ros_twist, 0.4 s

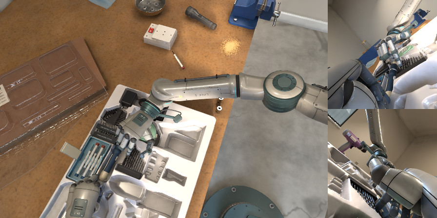R 641 80 70, 6 67 -74, 4 74 67, 0, tips 72 80 65, 18 49 119, 6 37 87, -8 32 78, -20 32 71. L 646 202 78, 21 -40 -89, -39 80 -45, 0, tips 22 -45 80, 19 -41 115, 6 -36 86, -9 -32 78, -20 -32 71. Camera 440 162 738, 25 -36 -90, -84 -54 -2

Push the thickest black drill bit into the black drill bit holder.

right_twist: {linear: {x: -0.005, y: 0.003, z: -0.024}, angular: {x: 0.00, y: 0.00, z: 0.00}}
right_gripper: {position: 0.000}
right_thumb: {thumb_x: 0.000, thumb_y: 0.000, thumb_z: 0.000}
right_index: {index_x: 0.000, index_y: 0.000, index_z: 0.000}
right_middle: {middle_x: 0.000, middle_y: 0.000, middle_z: 0.000}
right_ring: {ring_x: 0.000, ring_y: 0.000, ring_z: 0.000}
right_little: {little_x: 0.000, little_y: 0.000, little_z: 0.000}
left_twist: {linear: {x: 0.000, y: 0.000, z: 0.000}, angular: {x: 0.00, y: 0.00, z: 0.00}}
left_gripper: {position: 0.000}
left_thumb: {thumb_x: 0.000, thumb_y: 0.000, thumb_z: 0.000}
left_index: {index_x: 0.000, index_y: 0.000, index_z: 0.000}
left_middle: {middle_x: 0.000, middle_y: 0.000, middle_z: 0.000}
left_ring: {ring_x: 0.000, ring_y: 0.000, ring_z: 0.000}
left_little: {little_x: 0.000, little_y: 0.000, little_z: 0.000}
